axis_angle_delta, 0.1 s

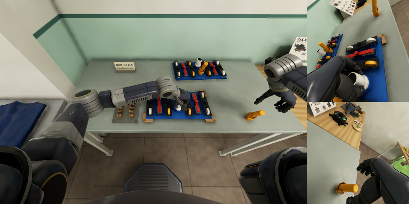R 413 -551 987, 0 -1 -100, -20 -98 1, 75, tips 15 2 125, 21 92 125, 4 92 126, -12 93 121, -27 92 108. L 461 -150 900, 2 1 -100, -50 87 -1, 26, tips 13 -26 123, 25 -63 125, 3 -70 125, -12 -59 121, -28 -81 110. Base. Head 0 55. Camera 103 -1 1445, 57 0 -82, 0 -100 0

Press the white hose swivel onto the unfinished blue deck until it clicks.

right position: 0.0 0.0 0.0; gripper: 7.6; thumb: 0.0 0.0 0.0; index: 0.0 0.0 0.0; middle: 0.0 0.0 0.0; ring: 0.0 0.0 0.0; little: 0.0 0.1 0.0
left position: 0.0 0.1 -1.6; rotation: 0.78 0.62 0.00 0.7; gripper: 1.1; thumb: 0.8 -4.1 -1.9; index: -0.5 2.2 -0.9; middle: 0.2 1.8 -0.6; ring: 0.1 0.5 -0.2; little: 0.0 0.0 0.0
base: 0.0 0.0 0.0
head: -0.1 -0.1
